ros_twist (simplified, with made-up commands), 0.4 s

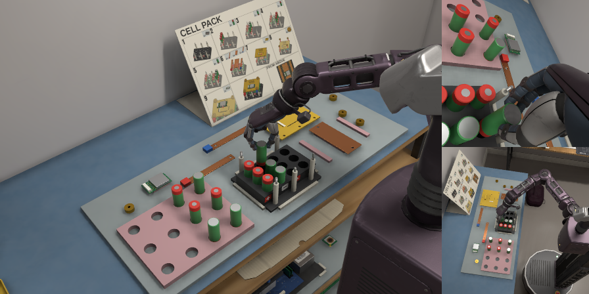R 523 -177 980, 0 1 -100, 71 70 0, 19, tips 12 24 104, 21 56 106, 5 55 105, -8 34 48, -18 34 43. Base. Camera -83 443 1708, 59 -48 -65, -66 -75 -4

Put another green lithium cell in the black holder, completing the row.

twist: {linear: {x: -0.001, y: 0.001, z: -0.005}, angular: {x: 0.02, y: 0.01, z: -0.01}}
gripper: {position: 0.004}
thumb: {thumb_x: 0.000, thumb_y: 0.000, thumb_z: 0.000}
index: {index_x: 0.000, index_y: 0.000, index_z: 0.000}
middle: {middle_x: 0.000, middle_y: 0.000, middle_z: 0.000}
ring: {ring_x: 0.000, ring_y: 0.000, ring_z: 0.000}
little: {little_x: 0.000, little_y: 0.000, little_z: 0.000}
cmd_vel: {linear: {x: 0.000, y: 0.000}, angular: {z: 0.000}}
